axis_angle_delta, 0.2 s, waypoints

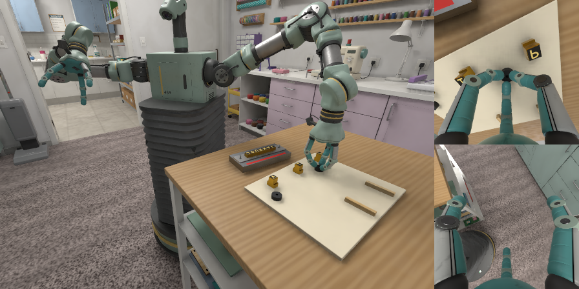R 418 -220 1026, 61 31 -73, 10 -95 -31, 142, tips 0 -82 147, 71 41 147, -71 41 147. L 285 614 813, -1 0 -100, -88 47 0, 13, tips 0 14 145, 13 -7 146, -13 -8 145. Base. Camera 946 503 1166, -85 -31 -43, -34 94 -1

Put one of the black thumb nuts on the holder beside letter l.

right position: 0.0 0.0 0.0
left position: 0.0 0.0 0.4; gripper: 0.0; thumb: 0.0 -0.8 -0.4; index: -1.1 0.6 -0.5; middle: 1.2 0.7 -0.6
base: 0.0 0.0 0.0
